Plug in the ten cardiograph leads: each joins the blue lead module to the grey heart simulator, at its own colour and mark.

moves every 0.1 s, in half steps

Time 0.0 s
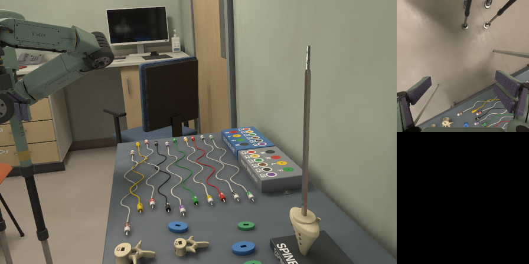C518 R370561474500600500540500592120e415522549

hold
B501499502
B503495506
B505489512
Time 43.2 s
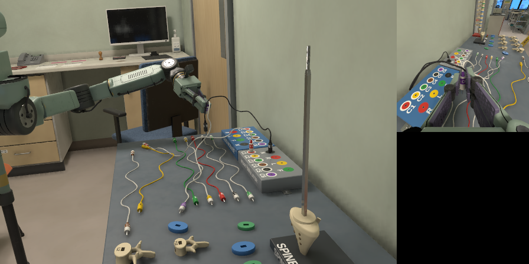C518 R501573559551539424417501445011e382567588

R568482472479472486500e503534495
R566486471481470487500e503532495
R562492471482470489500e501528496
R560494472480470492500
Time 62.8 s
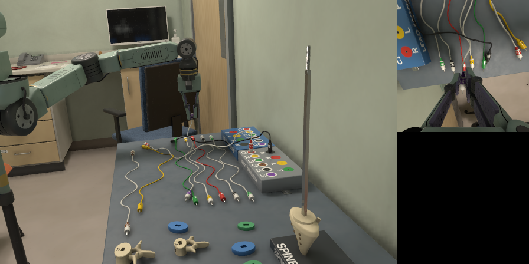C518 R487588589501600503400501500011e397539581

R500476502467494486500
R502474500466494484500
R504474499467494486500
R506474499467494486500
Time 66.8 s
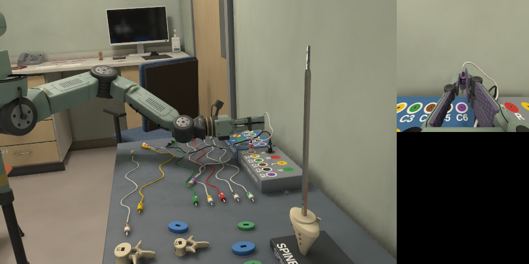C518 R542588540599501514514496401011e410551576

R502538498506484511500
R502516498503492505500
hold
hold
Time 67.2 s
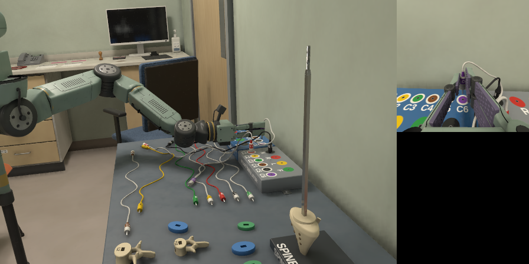C518 R542591540598504519520499402011e414550573

hold
R500500500
R500502500
R502508498
R502512498
R500512500
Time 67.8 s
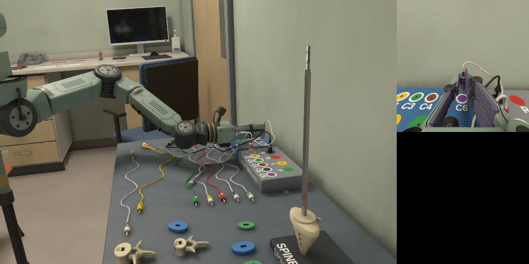C518 R542593539598504519519499402011e415551573

R500510500
R500510500
R500512498
R500512500
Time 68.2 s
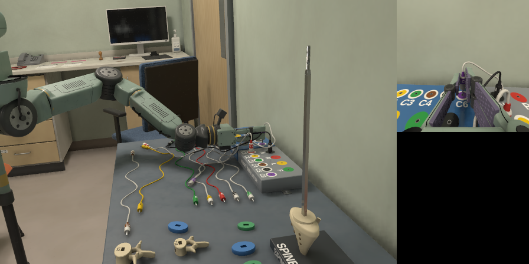C518 R542595539598504519519499402011e415553573

R500512500
R500512500
R500514500
R500518500
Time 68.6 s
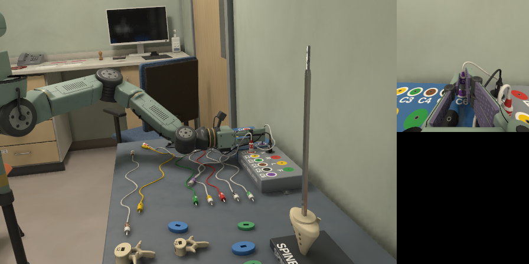C518 R542597539598503519519499402011e415555573

R500522500
R502524500
R502524500
R502530500
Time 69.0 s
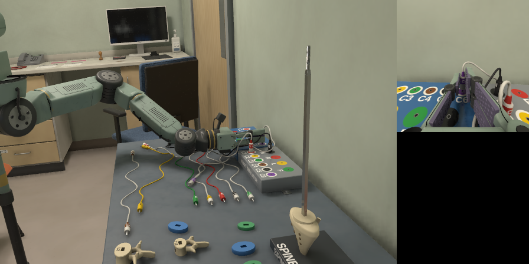C518 R542597539598502519519499402011e415556573

R502534500
R502504502500500500500
R502504500499500504500
hold
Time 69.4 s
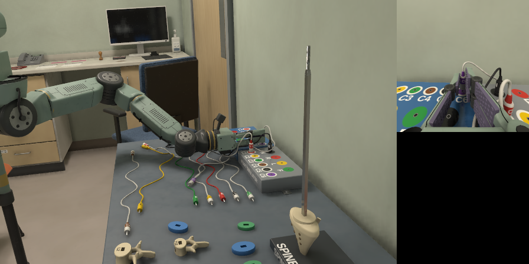C518 R542597539598501520520499402011e415557573

hold
hold
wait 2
R502508500499502504500
R502514500
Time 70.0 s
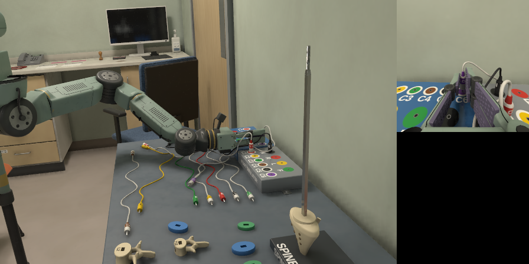C518 R542597539598503519519499402011e415556573

R502518500
R502524500
R502528500
R502534500
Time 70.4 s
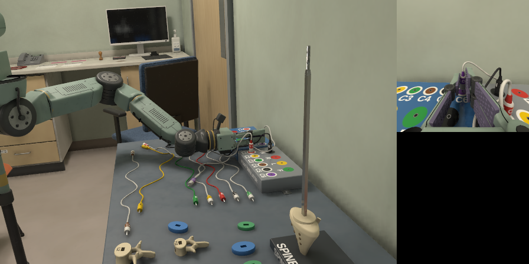C518 R542598539598501519519499402011e415557573

R502538500
R502542500
R502544500
R502548498
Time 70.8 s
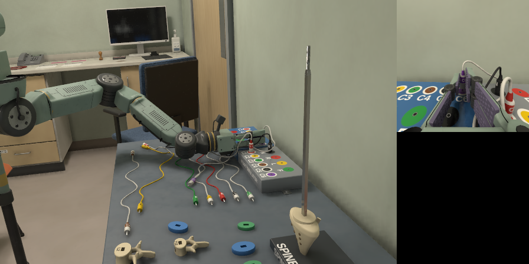C518 R542598539598499519519499402011e415559573

R504506501500500502500
hold
hold
hold
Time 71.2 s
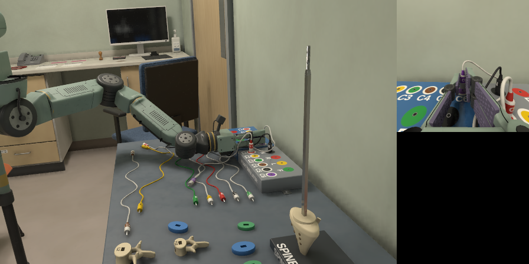C518 R542598539598499519519499402011e415559573

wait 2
R502502502
R502498502500500500510
R502498502500500500508
R502498500
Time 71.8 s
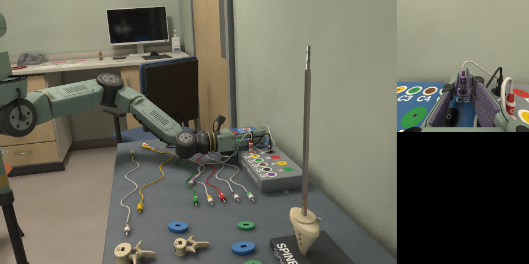C518 R543598540598499519519499402018e415559573

hold
R500500500500500502500
R500498502499500504500
R500492502497500507500
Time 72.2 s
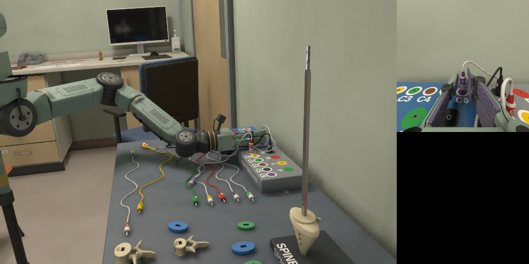C518 R543598539598501519519499402019e415557573

R498490500498500509500
R498490500498500509500
R500494500499500506500
R500498500
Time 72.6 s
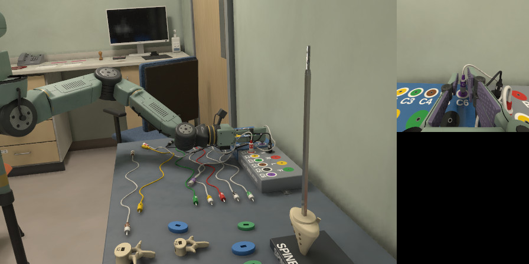C518 R542596540598507519519499402019e414553573

hold
R500500500500500500481
hold
hold
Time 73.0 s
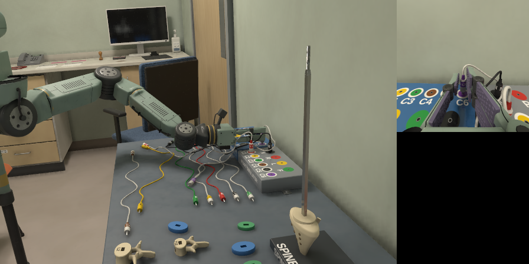C518 R542596540598507519519499402012e414552573

hold
hold
hold
hold
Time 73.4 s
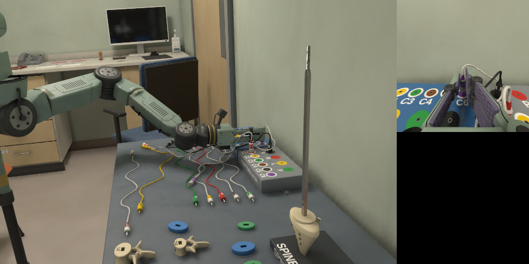C518 R542596539598507519519499402011e414552573

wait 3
R500502500
R500506500
R500512500
R500516502
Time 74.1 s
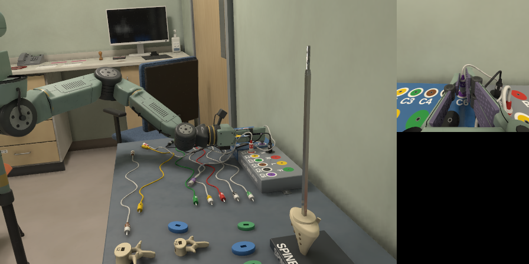C518 R542596539598506519519499402011e414553573

R500520502
R500522502
R502526502
R502530502
